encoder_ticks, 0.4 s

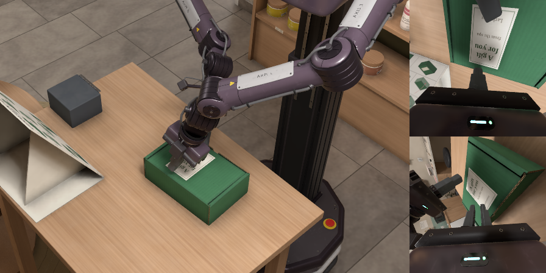R joints 12 41 -77 106 27 -31 -55, 413 -26 115, 70 40 -59, -52 -29 -81, 12. L joints 74 13 -111 71 -42 -6 148, 530 -33 112, 16 -30 -94, 1 95 -30, 0. Torso joints 923. Base. Camera 1365 726 1385, -55 -43 -72, -64 76 3
2181,2513,1172,3254,2350,1695,1421,12,2888,2191,789,2851,1572,1978,3728,0,923,0,0,2048

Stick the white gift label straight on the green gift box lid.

2181,2542,1180,3288,2342,1686,1428,40,2902,2218,798,2890,1558,1971,3734,40,923,0,0,2048
